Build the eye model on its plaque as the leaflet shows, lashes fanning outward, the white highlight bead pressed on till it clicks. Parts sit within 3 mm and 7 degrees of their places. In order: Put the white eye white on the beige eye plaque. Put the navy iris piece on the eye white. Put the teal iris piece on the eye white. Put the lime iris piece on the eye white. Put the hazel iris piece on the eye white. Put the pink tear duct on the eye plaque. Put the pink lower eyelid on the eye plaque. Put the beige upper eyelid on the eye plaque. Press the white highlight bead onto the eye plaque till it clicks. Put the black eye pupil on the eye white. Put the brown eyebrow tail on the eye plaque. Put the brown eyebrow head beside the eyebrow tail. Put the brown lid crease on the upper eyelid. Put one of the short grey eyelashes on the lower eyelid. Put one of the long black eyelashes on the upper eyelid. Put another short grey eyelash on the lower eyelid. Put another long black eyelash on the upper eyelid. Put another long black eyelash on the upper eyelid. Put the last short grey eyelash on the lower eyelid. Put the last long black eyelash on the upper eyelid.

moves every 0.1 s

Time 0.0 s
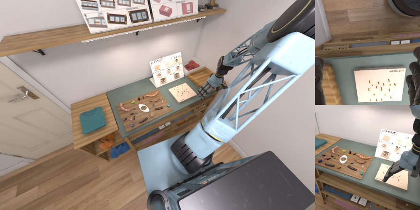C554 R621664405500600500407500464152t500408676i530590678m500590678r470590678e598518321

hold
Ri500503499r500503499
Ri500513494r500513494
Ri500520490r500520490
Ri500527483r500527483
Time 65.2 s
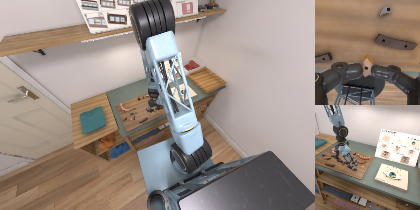C554 R502703385500600500588500548012t500481658i530604673m500516660r470604672e506526346

R536500530500458500500
R537500531500457500500
R537500532500456500500
R537500533500455500500
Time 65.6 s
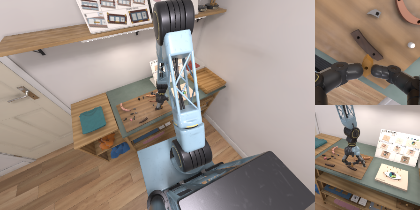C554 R518703399500600500538500592012t500481658i530605672m500516660r470600675e522528355

R537500533501455500500
R538500532501455500500
R538500532500455500500
R538500533500454500500
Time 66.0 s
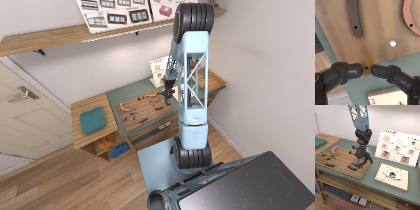C554 R533703412500600500476500597012t500481658i530605672m500516660r470600675e541531361

R539500534500454500500
R539500533501453501500
R539499534501453501500
R539500534501453500500
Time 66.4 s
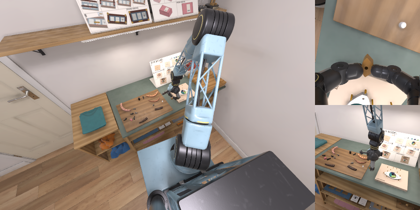C554 R549703426500600500421500562012t500481658i530606672m500516660r470600675e562537366

R539500534501453500500
R538500533501454500500
R539500532501455500500
R537500531501455500500
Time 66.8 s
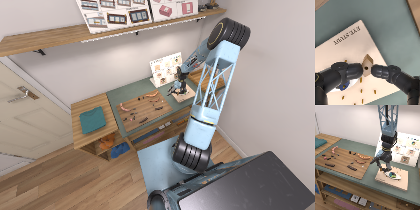C554 R564703439500600500400500501012t500481658i530606672m500516660r470600675e582545367

R536500531501456500500
R535500531501458500500
R534500529501459500500
R528502524501465500500e531527501
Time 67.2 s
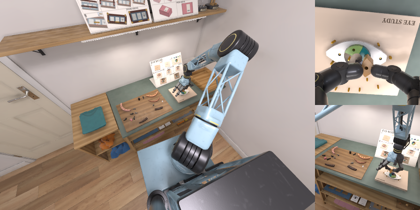C554 R579703451500600500417500444012t500481658i530606672m500516660r470600675e598557368

R522505518501474500500e523524502
R512508511501485499500e513517503
R505509505501493499500e505511504
R501506502e501505503
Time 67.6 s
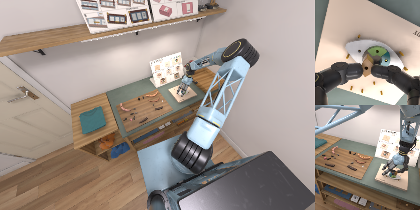C554 R585706457500600500434500425012t500481658i530606672m500516660r470600675e605564369

R500503500500499500500e499502502
hold
hold
hold
Rr500505497
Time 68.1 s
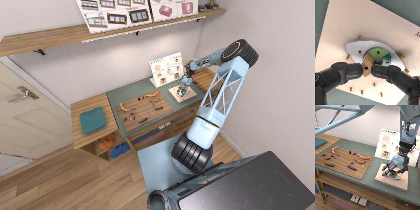C554 R585707457500600500435500424012t500481658i530606672m500516660r470600675e605565369

Rr500508495
Rr500508495
Rr500508495
Rr500508495
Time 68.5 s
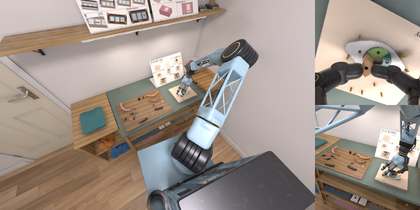C554 R585707457500600500435500424012t500481658i530606672m500516660r470608669e605565369

Rr500508495
Rr500507495
Rr500505496
hold
hold
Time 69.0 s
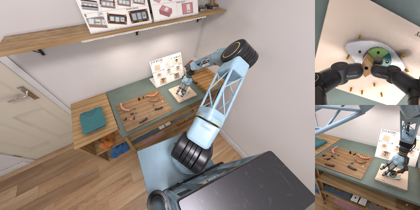C554 R585707457500600500435500424012t500481658i530606672m500516660r470616664e605565369

R500500500501499499500
R499501500502498498500
R498502499503498497500
R499503499503498497500
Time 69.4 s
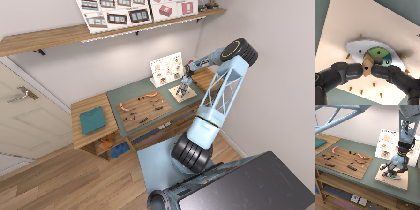C554 R585707457502600502436502423012t500481658i530606672m500516660r470616664e603563369

R500503499502498498500
R500504501
R499505500
R499505499
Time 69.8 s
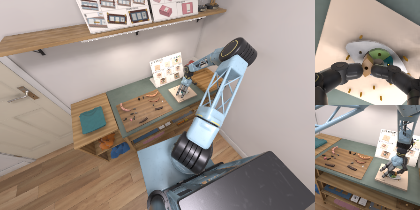C554 R585709457504600504438506422012t500481658i530606672m500516660r470616664e602563370

R499504499
R500504499
R500505500
R500505500
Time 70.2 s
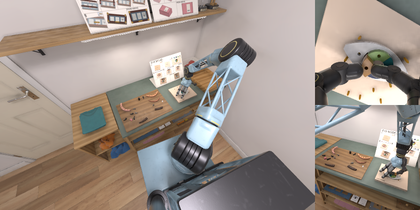C554 R585711456504600504438506422012t500481658i530606672m500516660r470616664e602564370

R500505500
R500505500
hold
hold
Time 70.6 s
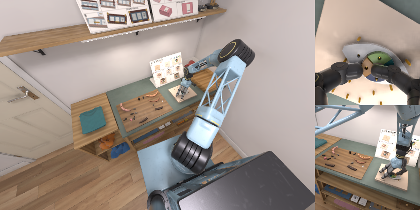C554 R585713457504600504438506422012t500481658i530606671m500516660r470616664e602565371

R500501500i500503498
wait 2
Rt500504498i500501499m500493497r500502499
Rt500501500i500499500m500499500r500501500
Rt500499500m500501500
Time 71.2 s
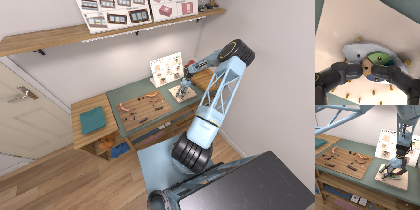C554 R585713457504600504438505422012t500481658i530605672m500516660r470617664e602565371

hold
R500501500t500498500i500502499m500502500r500499501
Rt500498500m500503500
hold
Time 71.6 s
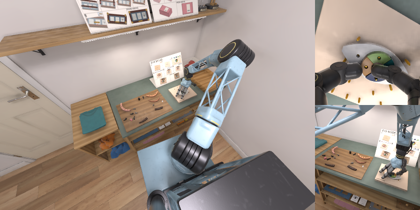C554 R585713456504600504438505422014t500479658i530606672m500516660r470616665e602566371

Ri500501499m500503501
R500499500m500503501
R500497500
R500496500i500502499
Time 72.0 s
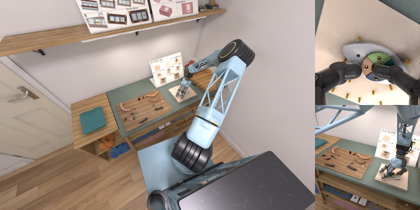C554 R585712456504600504438505422017t500479658i530604673m500519660r470616665e602565371

R500495500i500504498m500500501
R499496500i500509494m500499500r500503498
Ri500509494r500506495
Ri500509493r500506495
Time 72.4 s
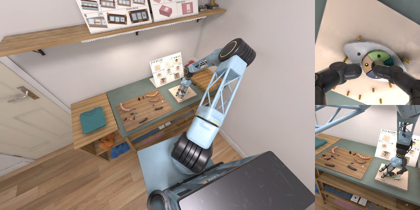C554 R584711457504600504438506422017t500478658i530611668m500519661r470618663e602564371

Ri500508494r500505495
Rr500504496
R500499500t500499500i500506495m500502500r500504496
R500496500t500498500i500505496m500503500r500505496
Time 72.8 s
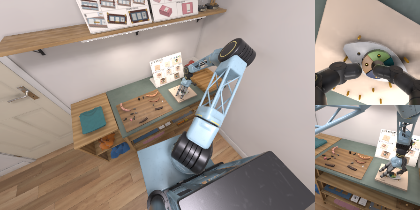C554 R584711457504600504438506422017t500478658i530617663m500519660r470620662e602564371

R499492499i500505496
R495489496500501500500r500504496
R489488492i500505496
R477491485500502500500i500504496
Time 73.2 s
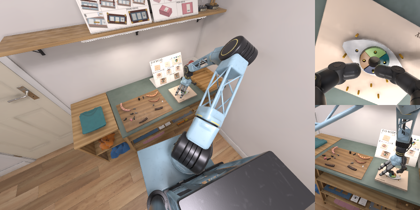C554 R582707455504600504437506422022t500477658i530622660m500522661r470624657e601561369

R466496479500503500500
R454499471499504500500
R447500467499504501500
R444500464499505501500
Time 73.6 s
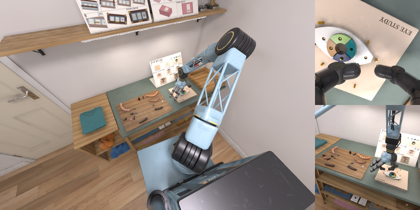C554 R566706445504600504433505426022t500477658i530624657m500522661r470625657e591552369

R444500463499505501500e467481500
R443500464499505500500e465483501
R443500464499505500500e464484501
R443499464499505501500e461485500
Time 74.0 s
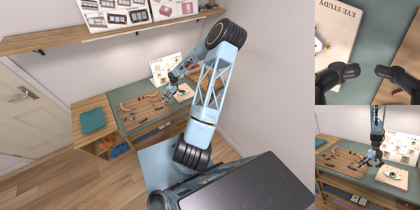C554 R543706430504600504428505431022t500477658i530624657m500522661r470625657e576544369

R443500463498504501500
R443499464499504501500
R444500464499505501500
R443499464499505501500
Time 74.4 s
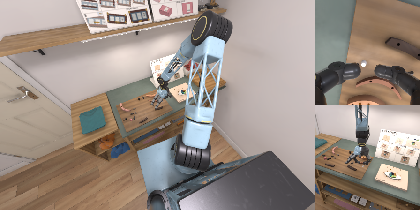C554 R523706417503600503424504435022t500477658i530624657m500522661r470625657e558539368

R443500463499505501500
R443500464499505501500
R444500463499505501500
R444500464499504501500
